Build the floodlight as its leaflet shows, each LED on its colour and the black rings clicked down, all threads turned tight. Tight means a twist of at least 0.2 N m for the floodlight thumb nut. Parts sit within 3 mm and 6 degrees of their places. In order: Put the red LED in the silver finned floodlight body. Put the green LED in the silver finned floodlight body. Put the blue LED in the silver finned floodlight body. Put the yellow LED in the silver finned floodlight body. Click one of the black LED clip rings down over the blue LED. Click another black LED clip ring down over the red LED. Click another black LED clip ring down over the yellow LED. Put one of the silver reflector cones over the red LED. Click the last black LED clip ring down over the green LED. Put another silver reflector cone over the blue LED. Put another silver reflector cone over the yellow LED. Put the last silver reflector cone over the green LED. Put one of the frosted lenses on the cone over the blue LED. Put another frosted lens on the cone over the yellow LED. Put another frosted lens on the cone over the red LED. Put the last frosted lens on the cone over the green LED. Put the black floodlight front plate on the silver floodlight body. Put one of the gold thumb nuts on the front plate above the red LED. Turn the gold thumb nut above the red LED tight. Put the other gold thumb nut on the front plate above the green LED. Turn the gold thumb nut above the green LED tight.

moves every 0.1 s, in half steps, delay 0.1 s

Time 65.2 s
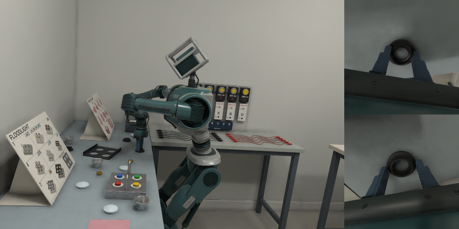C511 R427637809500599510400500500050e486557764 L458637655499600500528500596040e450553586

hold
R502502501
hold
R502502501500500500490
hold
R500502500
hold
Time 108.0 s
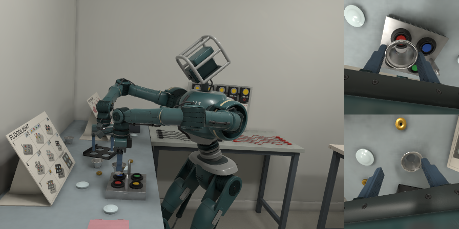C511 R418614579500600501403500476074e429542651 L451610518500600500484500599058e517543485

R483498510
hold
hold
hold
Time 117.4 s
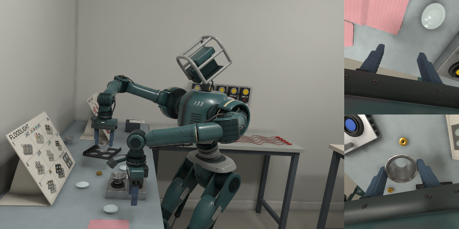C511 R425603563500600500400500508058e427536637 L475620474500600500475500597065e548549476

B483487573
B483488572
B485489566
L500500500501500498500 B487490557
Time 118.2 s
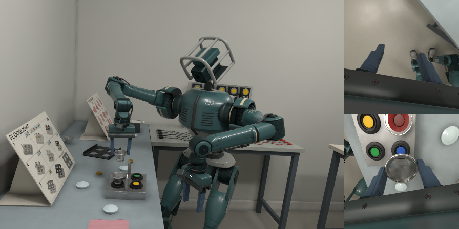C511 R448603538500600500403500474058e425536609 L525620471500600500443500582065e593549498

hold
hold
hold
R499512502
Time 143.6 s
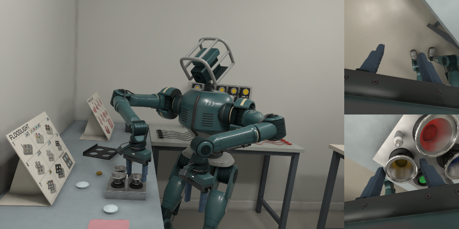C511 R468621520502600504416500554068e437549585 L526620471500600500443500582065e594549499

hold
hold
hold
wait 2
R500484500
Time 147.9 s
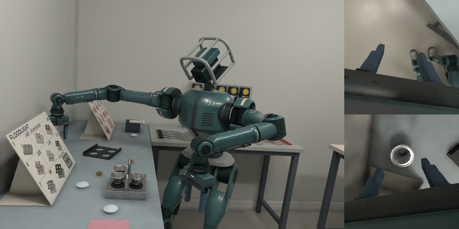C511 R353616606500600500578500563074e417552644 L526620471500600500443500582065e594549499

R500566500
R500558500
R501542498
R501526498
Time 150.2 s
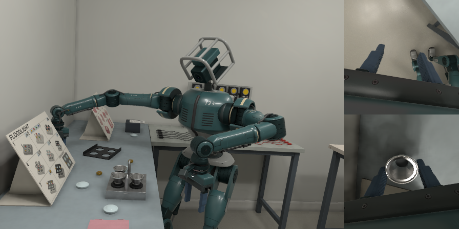C511 R353631606500600500577500563058e417558641 L526620471500600500443500582065e594549499

R557452530496486495500
R582448537495480494500
R593446530496472495500
R598446509498466496500
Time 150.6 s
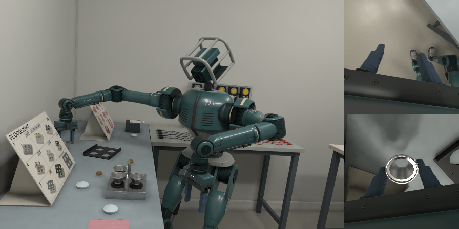C511 R366621611502600497570500572058e420554658 L526620471500600500443500582065e594549499

R595446485499460497500
R588452456501454498500
R581460435502452501500
R576466421502452501500
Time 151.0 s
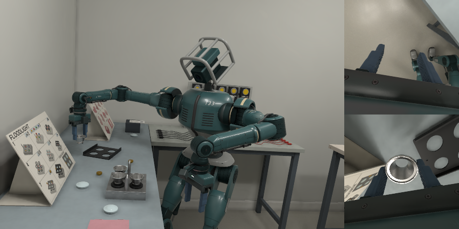C511 R385610606504600498545500589058e424555670 L526620471500600500443500582065e594549499

R574472417502452501500e485476455
R577474419501450503500
R581474425501450503500
R588478432500450500500
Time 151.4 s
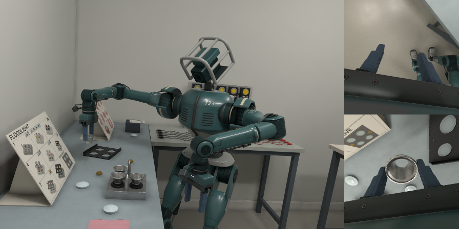C511 R400604590502600500512500599058e421551662 L526620471500600500443500582065e594549499

R590480436500450500500
R593478438498450499500
R593478438499452497500e492474441
R593478438501452498500e494468431
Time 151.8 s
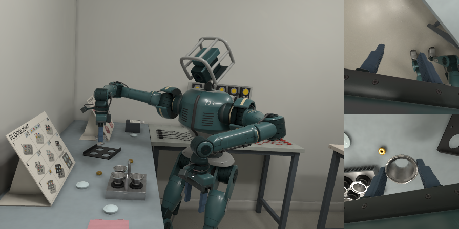C511 R419600576502600501476500597058e419547652 L526620471500600500443500582065e594549499

R592480437500452500500e499466424
R592482437498452499500
R590486436499454497500
R591492434501452498500
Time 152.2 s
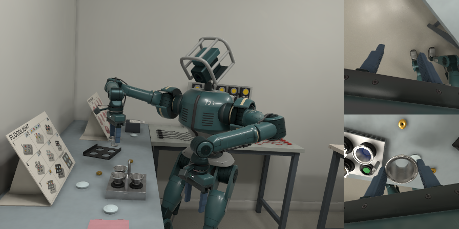C511 R439596563502600501444500583058e418540636 L526620471500600500443500582065e594549499

R591500431500452500500
R588514432497450501500
R581530435497452501500e527502407
R567550442497456501500e527510419
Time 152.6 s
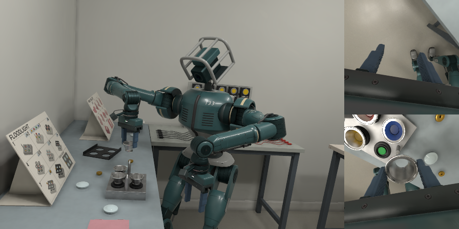C511 R457597549501600502418499558058e422538616 L526620471500600500443500582065e594549499

R550562452497462501500
R530556470496474499500
R516538484496486499500
R505518493497494501500
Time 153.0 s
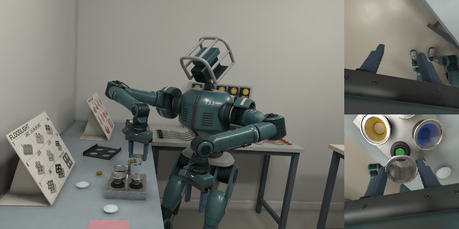C511 R467608540500600501407500537058e427541602 L526620471500600500443500582065e594549499

hold
hold
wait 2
R500516500
R501532498
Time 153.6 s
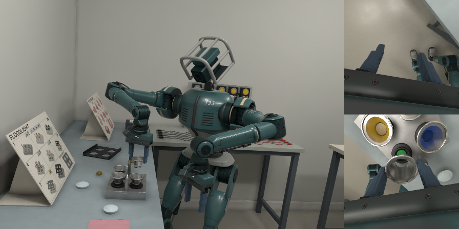C511 R467610539500600500406500535058e427542601 L526620471500600500443500582065e594549499

R501540498
R500538500
R500524500
hold
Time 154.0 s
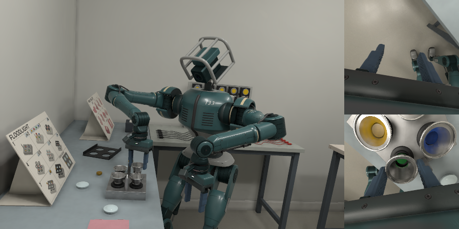C511 R467618539500600500406500535058e427546600 L526620471500600500443500582065e594549499

hold
hold
R499500502
R499502502
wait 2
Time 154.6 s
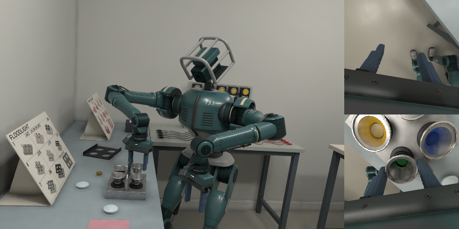C511 R467618539500600500406500535058e427547600 L526620471500600500443500582065e594549499

hold
R502502501
hold
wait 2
R500506500
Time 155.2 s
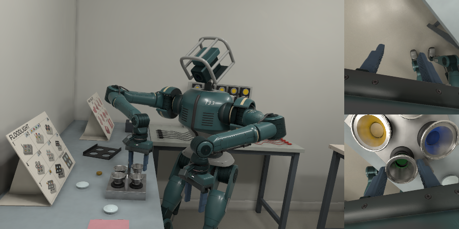C511 R467618540500600500406500535058e427547600 L526620471500600500443500582065e594549499

R500512500
R500510500
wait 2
R498500499
R498498499
R498500499
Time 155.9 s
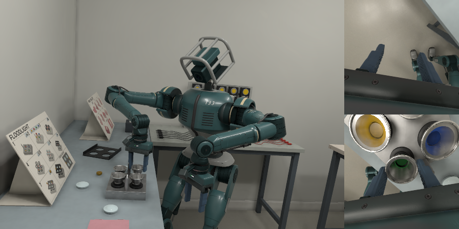C511 R467619539500600500406500535058e427547600 L526620471500600500443500582065e594549499

R500504500
R500506500
hold
hold
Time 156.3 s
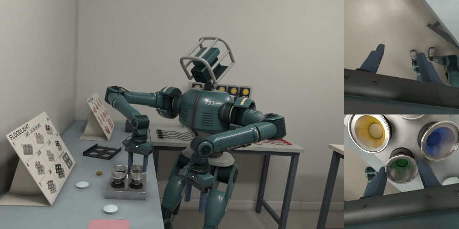C511 R467620539500600500406500535058e427548600 L526620471500600500443500582065e594549499

hold
R500504500
R500510500500500500510
R500508500500500500508
hold
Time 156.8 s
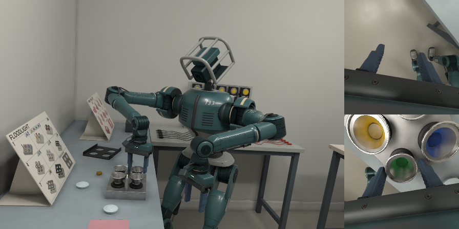C511 R467621539500600500406500535066e427548600 L526620471500600500443500582065e594549499

R500500500
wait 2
R500488500
R499474502
R493454500
R479444495
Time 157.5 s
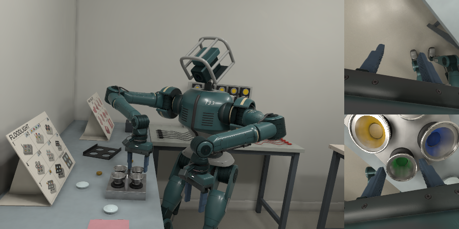C511 R467619539500600500406500535066e427547600 L526620471500600500443500582065e594549499

R447460488
R415488483
R397504480e489504524
R393506480e491504520
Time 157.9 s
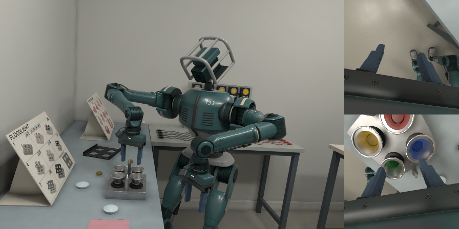C511 R457611537500600500406500535066e425545604 L526620471500600500443500582065e594549499

R395506479497500501500
R397512480
R395516479
R398522479
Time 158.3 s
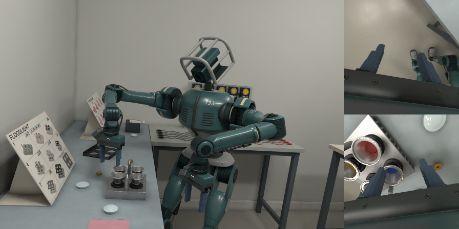C511 R435613533500600499406501535066e423547607 L526620471500600500443500582065e594549499

R407526480
R420526482
R441520486
R464514492
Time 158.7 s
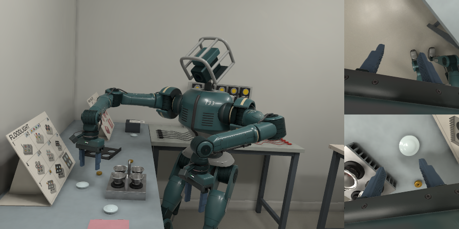C511 R415618530501600500406501535066e425551603 L526620471500600500443500582065e594549499

R483506496
hold
hold
hold
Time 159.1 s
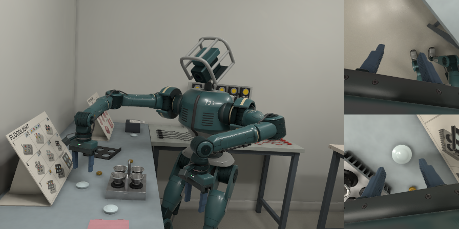C511 R410620529500600500406500535066e426553601 L526620471500600500443500582065e594549499

R500518500
R500540500
R501568498
R501582498
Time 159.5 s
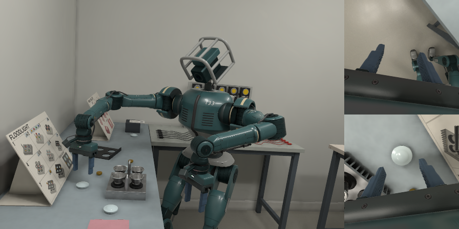C511 R410623529500600500406500535066e426555601 L526620471500600500443500582065e594549499

R500570500
R498544499
R498520499500500500500
hold
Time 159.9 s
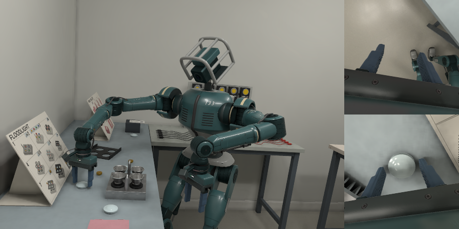C511 R410637528500600500406500535066e427562598 L526620471500600500443500582065e594549499

hold
hold
R500498500500500500478
hold
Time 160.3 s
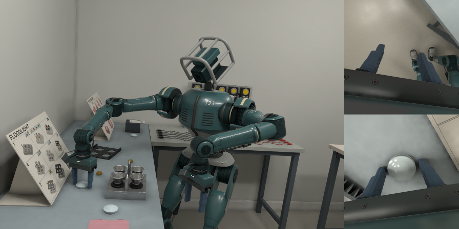C511 R410638528500600500406500535065e428562598 L526620471500600500443500582065e594549499

hold
hold
hold
hold
R500500500500500500490
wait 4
R502486501
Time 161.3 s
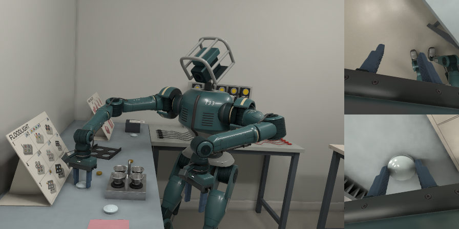C511 R410638528500600500406500535051e428562598 L526620471500600500443500582065e594549499

R506470502
R524448507499506502500
R547434516499512502500
R567424522500514500500e482448536
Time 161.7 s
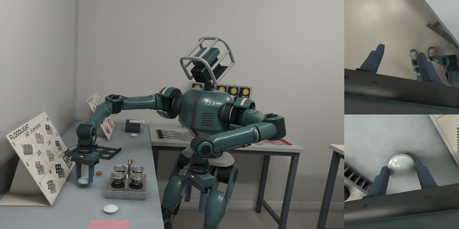C511 R414630529499600499407500538051e426559600 L526620471500600500443500582065e594549499

R575422525500514500500e487444533
R584430526501514498500e491454530
R591442526501516498500
R596460522501514498500
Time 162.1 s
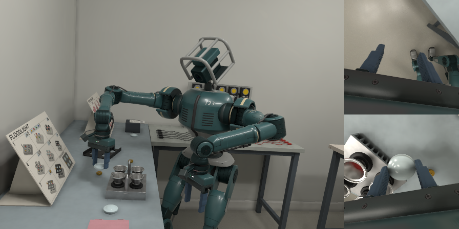C511 R430615534499600499412500547051e423548608 L526620471500600500443500582065e594549499

R593478520504512498500
R572490515
R545496509501504498500
R521498505
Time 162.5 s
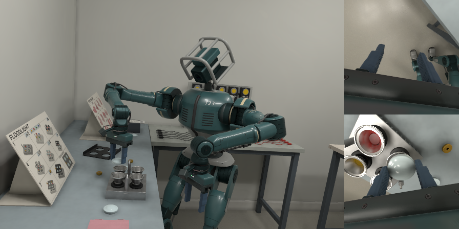C511 R446611538499600500415499553051e423545608 L526620471500600500443500582065e594549499

hold
hold
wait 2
R498510499
R498520499
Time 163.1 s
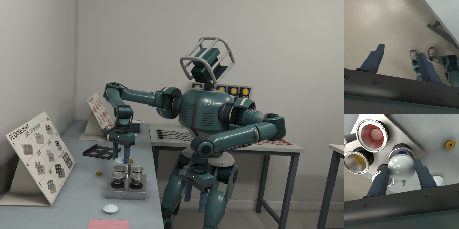C511 R448611538500600500416500554051e423544608 L526620471500600500443500582065e594549499

R501526498
R501524498
R500516500
hold
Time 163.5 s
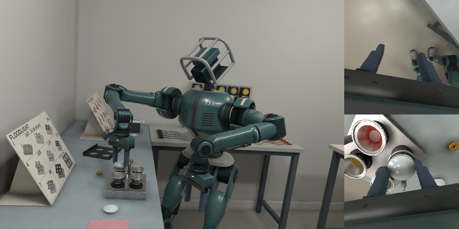C511 R448615538500600500416500554051e423546607 L526620471500600500443500582065e594549499

hold
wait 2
R502502501
hold
hold
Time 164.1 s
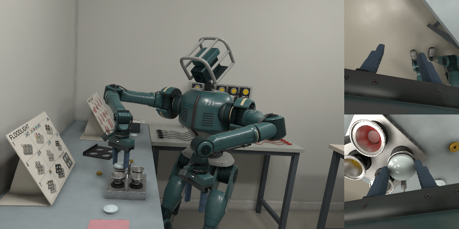C511 R448616538500600500416500554051e423547607 L526620471500600500443500582065e594549499

hold
hold
R497502501
hold
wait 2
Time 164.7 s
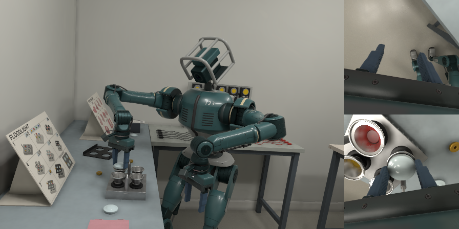C511 R448617538500600500416500554051e423547607 L526620471500600500443500582065e594549499

R500506500
R500512500
hold
hold
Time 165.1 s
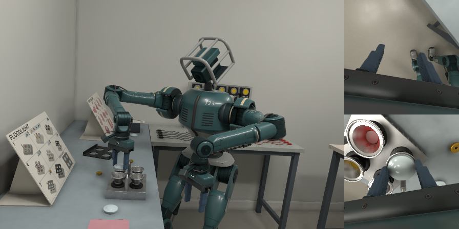C511 R448618538500600500416500554051e423548607 L526620471500600500443500582065e594549499

hold
R501500498500500500510
R501500498500500500509
R500500500
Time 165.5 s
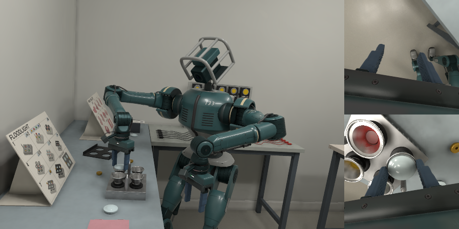C511 R448618538500600500416500554060e423548607 L526620471500600500443500582065e594549499

hold
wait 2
R500484500
R505466503500500500508
R528450516500502500500
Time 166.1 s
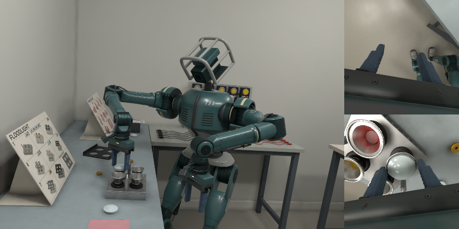C511 R448617538500600500416500554060e423547607 L526620471500600500443500582065e594549499

R552444533499504502500e500466514
R575456546e500468514
R583476552500500500500e503476507
R568494542503498499500
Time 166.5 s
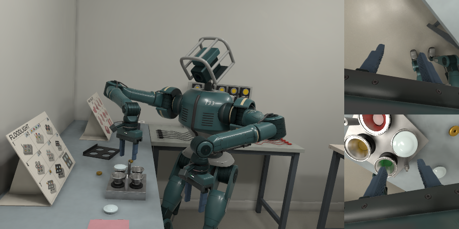C511 R457607544499600499417500555061e423541610 L526620471500600500443500582065e594549499

R547500527504496498500
R524502511
hold
R500500500
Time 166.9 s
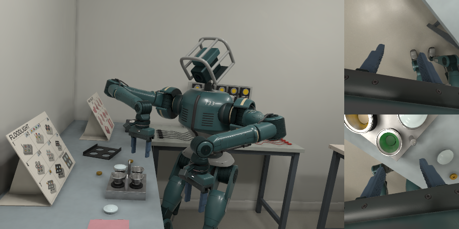C511 R468606550500600500416500554068e424540609 L526620471500600500443500582065e594549499

hold
B500500499
B501502493
B503505481
B506508467
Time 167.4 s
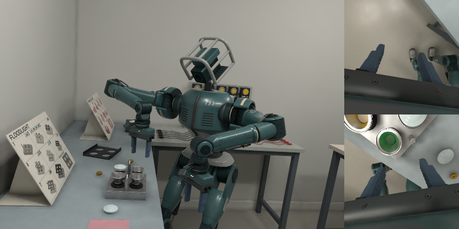C511 R468606551500600500416500554068e424540610 L525620471500600500444500583065e593549498

B509511454
B511514442
B512517433
B513518427
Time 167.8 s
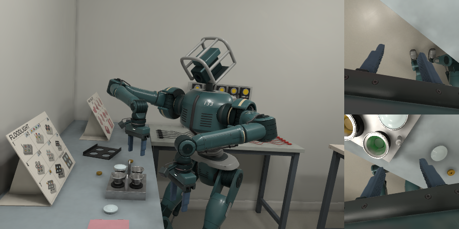C511 R462606556500600500423500564068e426540620 L509620470500600500454500589065e580549489

B514519423
B515519422
B514519423
B513518428
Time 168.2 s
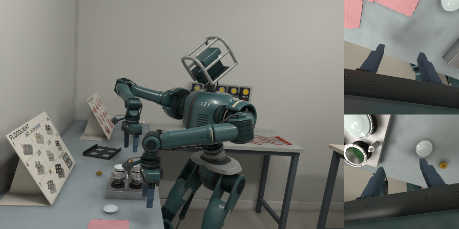C511 R454606568500600500439500580068e433540638 L481620473500600500475500597065e554549476

B512516435
B510513444
B508511455
B506508468
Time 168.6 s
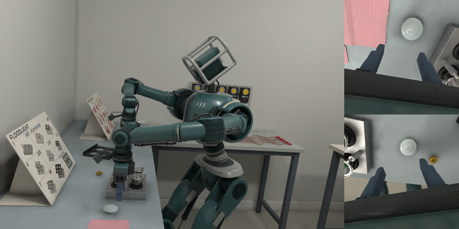C511 R449606579500600500456500590068e442540652 L457620481500600500494500600065e529549470

B503505482
hold
hold
hold
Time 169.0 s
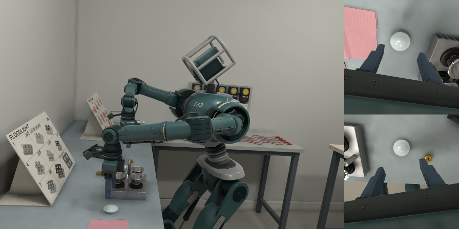C511 R448606583500600500462500592068e445540657 L450620485500600500500500600065e521549469

hold
L500510500
L501524498
L504546498
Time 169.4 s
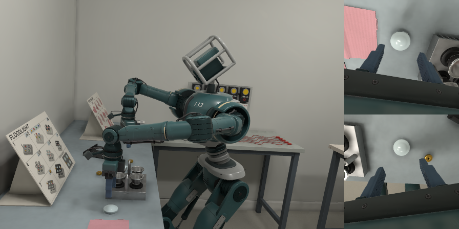C511 R448606583500600500461500592068e445540656 L450621484500600500500500600065e521549469

L505562496
L504566498
L501558498
L500542500
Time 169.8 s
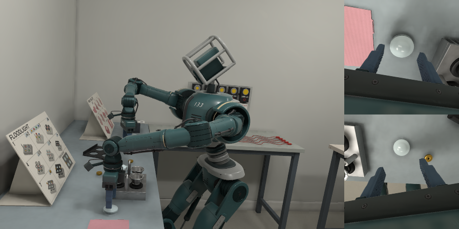C511 R448606583500600500462500592068e445540656 L451632484500600500500500600065e521554469

L500526500
L500510500
L500504500
hold
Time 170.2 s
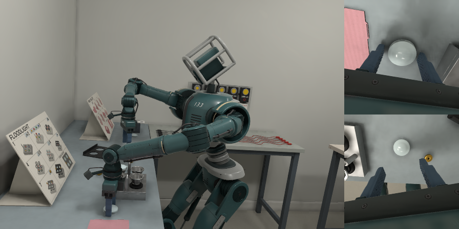C511 R448606583500600500462500592068e445540656 L451638484500600500500500600065e520558469

hold
L500500500500500500478
hold
hold
hold
